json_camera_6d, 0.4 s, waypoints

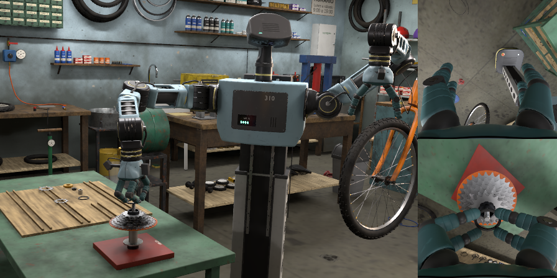R -218 190 1424, 2 99 16, 33 -16 93, 19, tips 19 -17 109, 19 18 110, -19 18 110, -19 -17 109. L 484 -79 1431, -4 98 18, -97 -8 23, 112, tips 19 66 131, 19 -66 131, -19 -66 131, -19 66 131. Base. Camera 595, 4 -98 -17
{"right": {"position": [-0.218, 0.190, 1.424], "rotation": [-0.944, -0.034, 0.327, 0.328, -0.162, 0.931], "gripper": 0.019, "thumb": [0.019, -0.017, 0.109], "index": [0.019, 0.018, 0.110], "middle": [-0.019, 0.018, 0.110], "ring": [-0.019, -0.017, 0.109]}, "left": {"position": [0.484, -0.079, 1.431], "rotation": [-0.236, 0.161, -0.958, -0.971, -0.081, 0.226], "gripper": 0.112, "thumb": [0.019, 0.066, 0.131], "index": [0.019, -0.066, 0.131], "middle": [-0.019, -0.066, 0.131], "ring": [-0.019, 0.066, 0.131]}, "base": [0.000, 0.000, 0.000]}

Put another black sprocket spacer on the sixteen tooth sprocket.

{"right": {"position": [-0.219, 0.210, 1.425], "rotation": [-0.944, -0.031, 0.328, 0.329, -0.155, 0.932], "gripper": 0.004, "thumb": [0.019, -0.015, 0.108], "index": [0.019, 0.013, 0.106], "middle": [-0.019, 0.014, 0.108], "ring": [-0.019, -0.013, 0.106]}, "left": {"position": [0.484, -0.079, 1.431], "rotation": [-0.236, 0.162, -0.958, -0.971, -0.082, 0.226], "gripper": 0.112, "thumb": [0.019, 0.066, 0.131], "index": [0.019, -0.066, 0.131], "middle": [-0.019, -0.066, 0.131], "ring": [-0.019, 0.066, 0.131]}, "base": [0.000, 0.000, 0.000]}
